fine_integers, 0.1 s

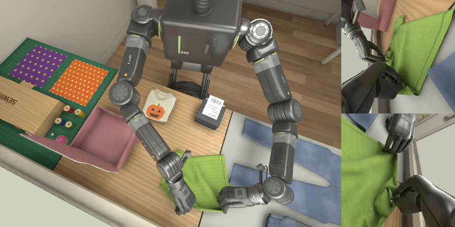R 707 52 60, 41 -15 -90, 51 86 8, 0, tips 16 45 121, 24 57 126, 3 54 124, -13 50 122, -28 52 109. L 680 236 40, 53 -4 -85, 7 100 0, 0, tips 17 -50 120, 22 -60 126, 4 -54 124, -12 -48 120, -28 -53 110. Base. Camera 613 -1 779, -36 -8 -93, -19 98 -1
70729,5180,5991,7321,25918,-512,0,1646,4549,12144,2393,5702,12583,328,5399,12418,-1279,5030,12179,-2800,5222,10935,67988,23621,3999,871,25860,-271,0,1692,-4954,12045,2169,-6001,12595,422,-5386,12428,-1190,-4826,11976,-2790,-5333,10961,0,0,0

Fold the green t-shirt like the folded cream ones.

70933,4922,7572,6942,25844,-486,0,1935,7181,10686,1949,3622,11645,422,4641,12046,-1280,5020,12179,-2792,5214,10935,68002,23609,4653,872,25855,-273,0,1949,-7220,10735,1978,-3822,11683,478,-4583,12011,-1169,-4837,11983,-2796,-5328,10962,-4,1,2
